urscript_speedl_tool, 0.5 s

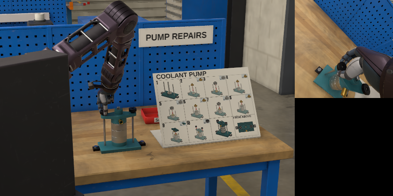R -168 557 1629, 0 100 0, -33 0 94, 23, tips 12 21 104, 20 56 105, 5 57 105, -8 34 50, -18 33 45. Base. Camera 712, 0 30 96, 100 0 0

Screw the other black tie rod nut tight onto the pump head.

speedl(in_tool([-0.001, 0.003, 0.000, -0.01, -0.01, 2.08]), a=5)
rq_move(231)
set_thumb([0.003, 0.001, 0.000])
set_index([0.000, 0.000, 0.000])
set_middle([0.000, 0.000, 0.000])
set_ring([0.000, 0.002, -0.004])
set_little([0.000, 0.002, -0.001])
set_base([0.000, 0.000, 0.000])
